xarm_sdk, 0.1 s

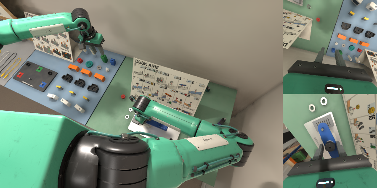R 331 -231 107, 0 -1 -100, 86 -51 1, 44. L 622 47 321, 0 0 -100, 19 98 0, 37. Base. Camera 89 -326 968, 41 15 -90, 11 -99 -11
right.set_servo_cartesian([330.6, -231.1, 107.0, 179.5, 0.6, 59.0])
right.set_gripper_position(338)
left.set_servo_cartesian([622.0, 47.4, 321.0, 179.9, -0.1, 169.1])
left.set_gripper_position(282)
base.move(0.0, 0.0, 0.0)

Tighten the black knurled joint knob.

right.set_servo_cartesian([330.6, -231.0, 107.1, 180.2, 0.2, 85.5])
left.set_servo_cartesian([622.0, 47.6, 321.0, 179.9, -0.1, 169.1])
base.move(0.0, 0.1, 0.0)
